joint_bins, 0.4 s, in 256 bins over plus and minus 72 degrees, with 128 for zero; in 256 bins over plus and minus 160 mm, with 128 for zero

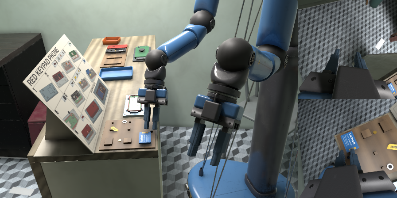R joints -40 16 72 18 -55 -30, 481 198 34, 25 54 -80, 91 -42 0, 17. L joints 42 0 118 0 -83 0, 424 525 171, 43 38 -82, 67 -75 0, 43. Torso joints 835. Base. Camera 608 967 592, -14 -85 -50, -98 20 -6

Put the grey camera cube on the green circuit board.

128 129 125 129 130 127 38 128 128 128 128 128 128 117 128 128 128 128
